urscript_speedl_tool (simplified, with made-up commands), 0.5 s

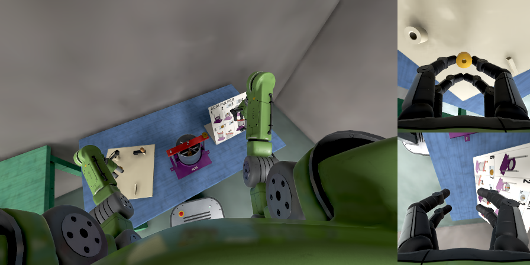R 222 599 408, 0 100 0, -33 0 94, 50, tips 18 -33 146, 18 33 146, -18 33 146, -18 -34 147. L -476 825 224, 0 100 0, 84 0 -54, 22, tips 18 19 146, 18 -19 146, -18 -6 141, -18 6 142. Base. Camera 896, 0 86 51, 100 0 0

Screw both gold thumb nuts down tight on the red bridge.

right: speedl(in_tool([0.061, 0.038, 0.000, 0.00, 0.00, -1.78]), a=5)
right: rq_move(225)
right: set_thumb([0.000, 0.040, -0.008])
right: set_index([0.000, -0.055, -0.013])
right: set_middle([0.000, -0.055, -0.013])
right: set_ring([0.000, 0.056, -0.013])
left: speedl(in_tool([0.193, 0.071, -0.161, 0.01, -0.01, -0.37]), a=5)
left: rq_move(240)
left: set_thumb([0.000, 0.000, 0.000])
left: set_index([0.000, 0.000, 0.000])
left: set_middle([0.000, 0.000, 0.000])
left: set_ring([0.000, 0.000, 0.000])
set_base([0.000, 0.000, 0.000])
